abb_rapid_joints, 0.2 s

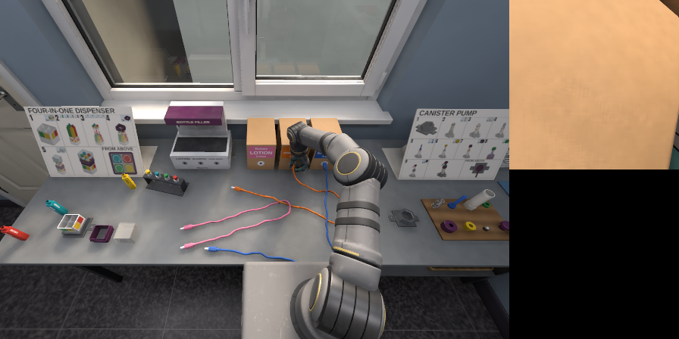R joints 22 70 42 65 -57 65 130, 593 -10 50, 14 42 -90, -19 -88 -44, 9, tips 9 28 104, 21 50 106, 4 49 105. Torso joints 587. Base. Head 0 52. Camera 13 158 773, 62 0 -79, 0 -100 0
MoveAbsJ [22.0,70.0,41.7,64.8,-57.3,65.2,130.5], vmax, fine, tool0;
g_MoveTo 9.1;
Set_thumb [8.9,27.9,103.6];
Set_index [21.1,49.8,105.6];
Set_middle [4.4,49.3,105.4];
Set_torso [587.4];
Set_base [0.0,0.0,0.0];
Set_head [0.1,52.0];

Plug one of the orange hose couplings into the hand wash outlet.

MoveAbsJ [24.0,69.1,42.9,68.6,-59.8,62.9,131.6], vmax, fine, tool0;
g_MoveTo 0.0;
Set_thumb [15.4,49.5,95.4];
Set_index [18.1,36.7,100.5];
Set_middle [4.2,37.9,100.2];
Set_torso [588.2];
